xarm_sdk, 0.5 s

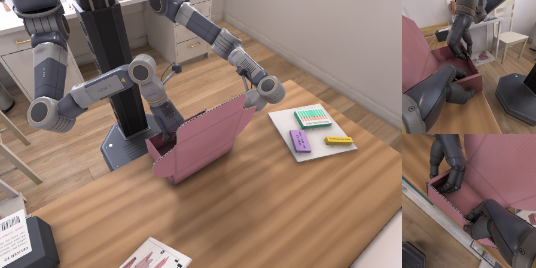R 500 -18 44, -19 -1 -98, 96 20 -18, 0, tips 15 38 124, 21 51 125, 5 50 124, -13 46 121, -28 50 109. L 528 120 29, -46 -10 -88, -2 99 -10, 9, tips 17 -41 123, 21 -62 124, 4 -70 124, -12 -66 122, -27 -67 109. Base. Camera 947 -237 639, -51 38 -77, 57 82 2
right.set_servo_cartesian([499.7, -18.1, 43.5, -169.4, -1.8, 101.3])
right.set_gripper_position(0)
right.move_thumb(15.0, 38.2, 123.6)
right.move_index(21.0, 51.1, 125.1)
right.move_middle(4.8, 50.1, 123.7)
right.move_ring(-12.5, 46.0, 120.6)
right.move_little(-27.9, 49.9, 109.1)
left.set_servo_cartesian([527.9, 120.1, 28.8, -173.3, -27.4, 178.2])
left.set_gripper_position(83)
left.move_thumb(17.2, -41.4, 123.3)
left.move_index(21.1, -61.9, 123.8)
left.move_middle(3.9, -69.6, 124.3)
left.move_ring(-12.0, -65.8, 121.8)
left.move_little(-27.4, -67.3, 109.0)
base.move(0.0, 0.0, 0.0)

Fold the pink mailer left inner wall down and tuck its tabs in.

right.set_servo_cartesian([498.0, -15.3, 38.3, -168.9, -2.1, 101.8])
right.move_thumb(14.2, 70.1, 107.6)
right.move_index(18.2, 26.7, 111.3)
right.move_middle(4.8, 48.5, 122.8)
right.move_ring(-11.7, 43.0, 119.1)
right.move_little(-27.8, 49.9, 109.1)
left.set_servo_cartesian([525.1, 113.3, 7.8, -177.7, -30.7, 180.3])
left.set_gripper_position(4)
left.move_thumb(16.7, -54.9, 118.3)
left.move_index(21.0, -60.8, 123.3)
left.move_middle(3.9, -69.9, 124.4)
left.move_ring(-12.4, -64.1, 121.1)
left.move_little(-27.5, -67.4, 109.0)
base.move(-0.1, 0.0, -0.1)
